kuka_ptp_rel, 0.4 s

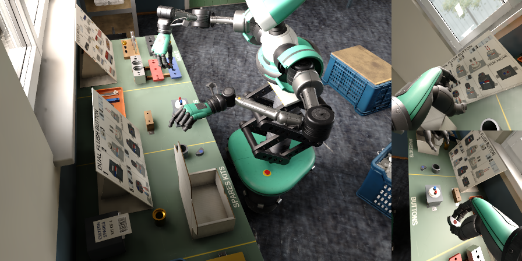R joints 101 32 -58 86 86 -92 5, 582 -78 210, -21 -8 -97, 64 74 -20, 13, tips 15 32 124, 23 61 125, 6 59 125, -10 42 56, -22 42 51. L joints 104 81 -89 129 13 -59 85, 616 300 177, 61 9 -79, -77 -16 -62, 38, tips 15 -11 124, 15 -83 125, 6 -43 74, -10 -41 66, -21 -39 60. Torso joints 116. Base. Camera 776 1194 1047, -18 -69 -70, -97 24 0

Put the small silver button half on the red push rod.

R: PTP_REL {A1 -3.06, A2 -10.85, A3 0.49, A4 -4.65, A5 3.85, A6 5.33, A7 -23.02}
R: GRIP(0.0)
L: PTP_REL {A1 -0.15, A2 -0.09, A3 -0.13, A4 -0.11, A5 -0.21, A6 0.05, A7 0.15}
SET_torso({t1 0.9})
